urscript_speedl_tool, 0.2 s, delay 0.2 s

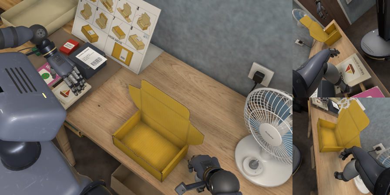R 161 972 413, 0 100 0, -17 0 98, 50, tips 15 14 124, 23 80 125, 7 79 125, -10 40 66, -21 39 59. L -315 1030 829, 3 100 -3, -78 4 62, 96, tips 15 20 118, 21 -115 119, 4 -115 120, -12 -116 116, -28 -113 96. Base. Camera 1116, 0 80 60, 100 -1 0

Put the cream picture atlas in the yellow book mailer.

speedl(in_tool([0.000, 0.000, 0.000, 0.00, 0.00, 0.00]), a=5) # right
rq_move(120) # right
set_thumb([0.000, 0.000, 0.000]) # right
set_index([0.000, 0.000, 0.000]) # right
set_middle([0.000, 0.000, 0.000]) # right
set_ring([0.000, 0.000, 0.000]) # right
set_little([0.000, 0.000, 0.000]) # right
speedl(in_tool([-0.001, 0.004, 0.069, 0.00, 0.00, 0.00]), a=5) # left
rq_move(0) # left
set_thumb([0.000, 0.000, 0.000]) # left
set_index([0.000, 0.000, 0.000]) # left
set_middle([0.000, 0.000, 0.000]) # left
set_ring([0.000, 0.000, 0.000]) # left
set_little([0.000, 0.000, 0.000]) # left
set_base([0.000, 0.000, 0.00])
